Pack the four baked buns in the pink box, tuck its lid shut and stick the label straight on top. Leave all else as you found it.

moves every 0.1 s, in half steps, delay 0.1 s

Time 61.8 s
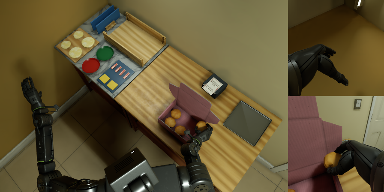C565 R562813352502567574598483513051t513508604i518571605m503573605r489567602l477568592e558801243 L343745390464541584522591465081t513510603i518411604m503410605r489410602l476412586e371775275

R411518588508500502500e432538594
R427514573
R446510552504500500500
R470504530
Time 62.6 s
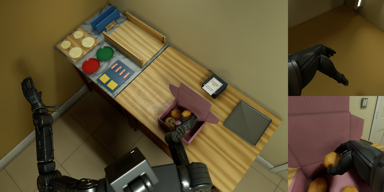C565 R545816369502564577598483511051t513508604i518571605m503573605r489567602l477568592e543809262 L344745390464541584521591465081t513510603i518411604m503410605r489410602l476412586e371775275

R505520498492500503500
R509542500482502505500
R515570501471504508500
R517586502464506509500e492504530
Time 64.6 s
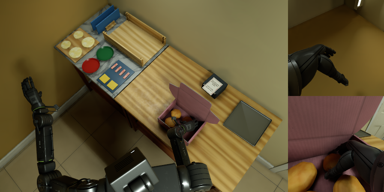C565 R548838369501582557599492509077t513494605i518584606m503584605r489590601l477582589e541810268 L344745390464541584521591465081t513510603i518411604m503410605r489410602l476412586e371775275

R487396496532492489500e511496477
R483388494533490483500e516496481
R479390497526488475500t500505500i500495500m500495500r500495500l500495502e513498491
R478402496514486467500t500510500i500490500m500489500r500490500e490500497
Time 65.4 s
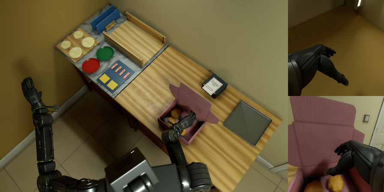C565 R542808369513570571591464519058t513505605i518575606m503575606r489574602l477574592e540810265 L343745390464541584522591465081t513510603i518411604m503410605r489410602l476412586e371775275

R480452499483490458500t500502500i500498500r500498500
R480454499482490460500t500502500i500497500
R482458500484490464500r500499500
R485464499486492469500i500497500
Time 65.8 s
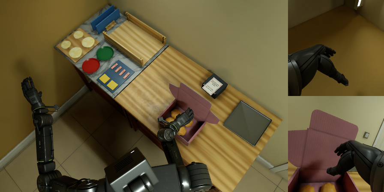C565 R539800369526572564579446529052t513507605i518573606m503571606r489572602l477573592e535810267 L344745390464541584521591465081t513510603i518411604m503410605r489410602l476412586e371775275

R492476498491494478500t500504500i500500499m500498500
R496486498t500501500i500499500m500499500
Rt500503500i500499500
Rt500498500i500499500m500501500
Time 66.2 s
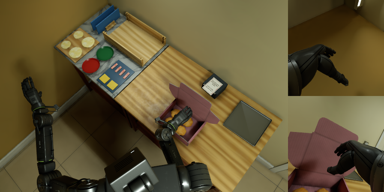C565 R537796369533572562571438534048t513510605i518571605m503570606r489571602l477573592e535810270 L344745390464541584521591465081t513510603i518411604m503410605r489410602l476412586e371775275

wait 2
B500501498
B500504491
B500508480
B501513468
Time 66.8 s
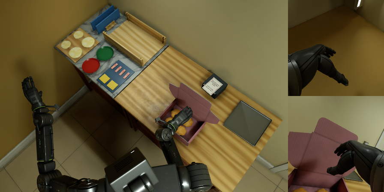C565 R538796368533572561571438534050t513508605i517570605m503571606r489571602l477573592e535810269 L345745391465541584521591465081t513510603i518411604m503410605r489410602l476412586e371775276

B501517458
B502521450
B502524442
R501498498 B503527435
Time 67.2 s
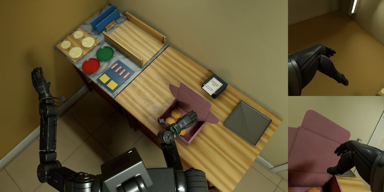C565 R545796361540572557575438525050t513508605i517570605m503571606r489571602l477573592e530810263 L355745407475541588517591462081t513510603i518411604m503410605r489410602l476412586e368775290

B503529429
B503531424
B503532421
B503533419
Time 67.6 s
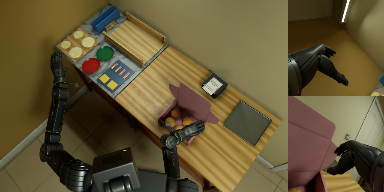C565 R554796347551572548578438509050t513508605i517570605m503571606r489571602l477573592e520810255 L379745431494541591509591460081t513510603i518411604m503410605r489410602l476412586e367775314

B504533419
B504532421
B503531424
B503529428
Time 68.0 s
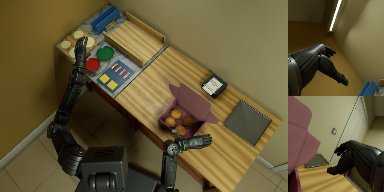C565 R562796327562572532578438488050t513508605i517570605m503571606r489571602l477573592e503810246 L415745454518541589498591459081t513510603i518411604m503410605r489410602l476412586e374775347

B503527433
B502524440
B501521449
B501517458
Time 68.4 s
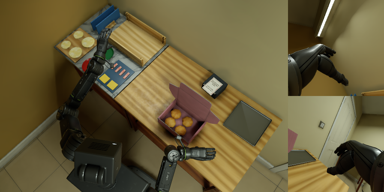C565 R565796312566572521575438475050t513508605i517570605m503571606r489571602l477573592e494810243 L442745464533541585491591460081t513510603i518411604m503410605r489410602l476412586e381775362

B501513467
B500509478
B500505489
hold
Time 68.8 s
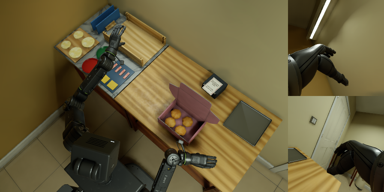C565 R565796304568572514572438467050t513508605i517570605m503571606r489571602l477573592e487810242 L458745467542541581486591461081t513510603i518411604m503410605r489410602l476412586e387775372

hold
hold
hold
hold
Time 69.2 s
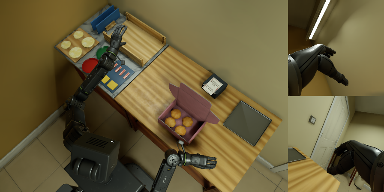C565 R565796303568572514571438467050t513508605i517570605m503571606r489571602l477573592e487810242 L459745467542541581486591461081t513510603i518411604m503410605r489410602l476412586e387775373

R493488519498492499500t500502500i500497500m500497500r500497500l500497500
R489476541495484496500i500498500m500499500
R482460569492474494500t500506500i500497500m500498500
R476450591490466493500t500499500i500499500
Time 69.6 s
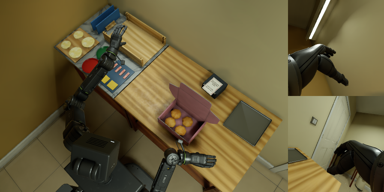C565 R564794306568571515572438470047t513509605i517568605m503569606r489569602l477571592e487810244 L459745467542541581486591461081t513510603i518411604m503410605r489410602l476412586e387775373

R472442604488462492500t500504500i500497500m500497500e545496549
R470438608489460490500t500500499i500501500m500499500e553494552
R469438609489458490500i500501500e557490557
R469438609489458490500t500499500e560486560
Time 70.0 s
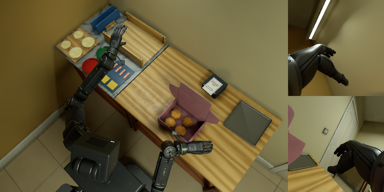C565 R560786322568570524573433488042t513512605i517566605m503567606r489568602l477570592e493810252 L459745467542541581486591461081t513510603i518411604m503410605r489410602l476412586e387775373

R471438610489456490500e555482565
R470436612489456490500e563474568
R470436612487458489500e559470571
R470436612487458489500e568462571
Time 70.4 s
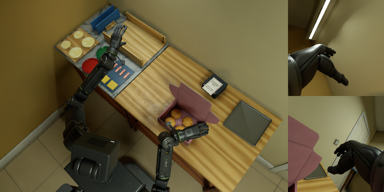C565 R555776341564568535570429509044t513511605i517568605m503568606r489568602l477570592e502807262 L459745467542541581486591461081t513510603i518411604m503410605r489410602l476412586e387775373

R474440609488458492500e563456571
R480444610488456492500
R499458608488456492500
R518474604489456490500
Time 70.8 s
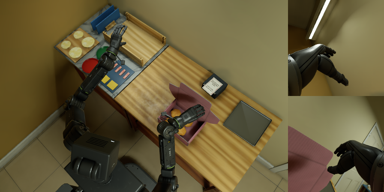C565 R550766360559568544561427530044t513511605i517568605m503568606r489568602l477570592e512801274 L459745467542541581486591461081t513510603i518411604m503410605r489410602l476412586e387775373

R534490585490462493500e575454523
R540502564492468494500e579458507
R532504535e561468498
hold
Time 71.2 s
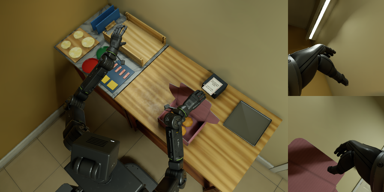C565 R554764377552568552548427548044t513511605i517568605m503568606r489568602l477570592e525792279 L459745467542541581486591461081t513510603i518411604m503410605r489410602l476412586e387775373

hold
hold
hold
hold
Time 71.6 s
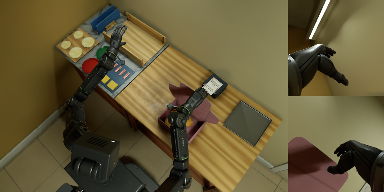C565 R555764379550568553547427550044t513511605i517568605m503568606r489568602l477570592e526791279 L459745467542541581486591461081t513510603i518411604m503410605r489410602l476412586e387775373

R503512499t500505500i500495500m500494500r500495500l500495500e512498493
R503526499e523496485
R503536499t500505500i500495500m500494500r500495500l500495500e530494479
R502540496500498500500t500504500i500495500m500494500r500495500l500495500e531492477
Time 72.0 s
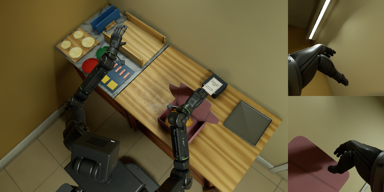C565 R555766379550568553547427550037t513514605i517564605m503563606r489565602l477566592e528791278 L459745467542541581486591461081t513510603i518411604m503410605r489410602l476412586e387775373

R502538496t500504500i500495500m500494500r500495500l500494500e527492480
R502536496t500504500i500495500m500494500r500495500l500495500e521494484
R501526498t500505500i500495500m500494500r500495500l500495500e519494489
Rt500505500i500495500m500494500r500495500l500495500e516492494
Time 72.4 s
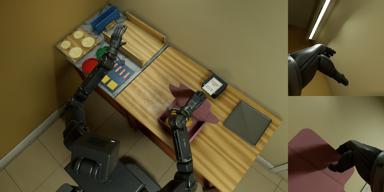C565 R556772379550568554546427550026t513519605i517558605m503556606r489559602l476560592e532790274 L459745467542541581486591461081t513510603i518411604m503410605r489410602l476412586e387775373

Rt499500500i500495500m500494500r500495500l501500500
Rt500499500i500495500m500494500r500495500l501500500
Rt500503499i500499500m500499499r500493500l501499500
Rt501510498i500498499m500499499r500494500l500499500
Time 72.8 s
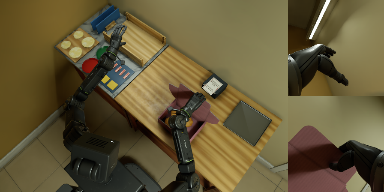C565 R555774379550568554546427550018t513521605i517553606m503549606r489553602l477560592e534789274 L459745467542541581486591461081t513510603i518411604m503410605r489410602l476412586e387775373

Rt501515496i500495498m500499498
R502502496t502515496i500493498m500498499
Rm500497499r501497499l500498500
Rt501511497l500497500
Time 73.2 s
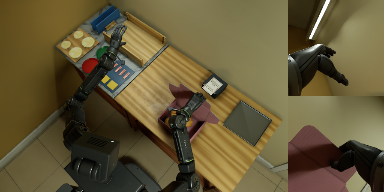C565 R556774379550568553546427550010t513526604i518551604m503547604r489548602l477560592e535789274 L459745467542541581486591461081t513510603i518411604m503410605r489410602l476412586e387775373

R499504493505502498500t501511497
R490508484513502491500i500495499l500497500
R485512477521502484500t501512497m500499500
R482516473527502476500
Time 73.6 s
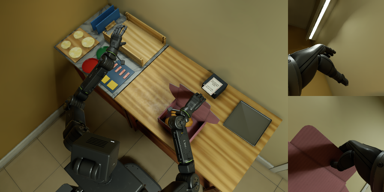C565 R555774378552565555545424548007t513527604i518549604m503545604r490546602l477559592e533791271 L459745467542541581486591461081t513510603i518411604m503410605r489410602l476412586e387775373

R485520477532502471500
R487524480533500469500e477528464
R488528483535500468500e480524468
R487534480536500466500i499494499m500498500l499496500
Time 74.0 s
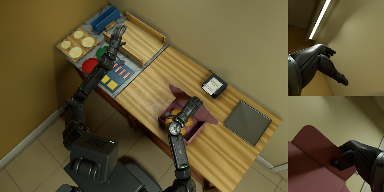C565 R552775375560549563534413535005t513529604i518550604m503545604r490546602l477559592e530795267 L459745467542541581486591461081t513510603i518411604m503410605r489410602l476412586e387775373

R485544480537500465500m500498499r500498499
R484552479537500465500m500497499
R485560481536500466500m501494498r500496499l500497500
R488562488530498470500t499504499m501492497r500495498l501498500
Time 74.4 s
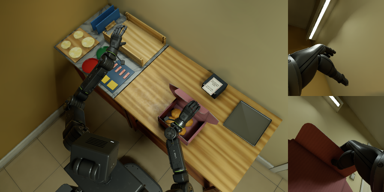C565 R550780372567524570517403517000t514535602i517547604m503547605r490548602l476556592e528798262 L459745467542541581486591461081t513510603i518411604m503410605r489410602l476412586e387775373

R494558495522498477500t499501500i500497499m500495498r500497499l501500500
R498540499t500500499i500499500m499499499r501500500l500501500
R499524497t500500499i500501500m499500500r500502500l499503500
R499512497t501499500m500499499r500502500l499503500
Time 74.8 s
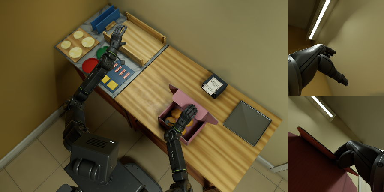C565 R549787371569504573503400503003t514534603i517549605m503550606r489548603l477555592e527798264 L459745467542541581486591461081t513510603i518411604m503410605r489410602l476412586e387775373

Rt500498500i500500499m500499498r500501499l499503500
Rt500497500i500500499m501499498r500501499l500503500
Rt500498500r501501499l500502500
Rt500499500m501497498l500499500
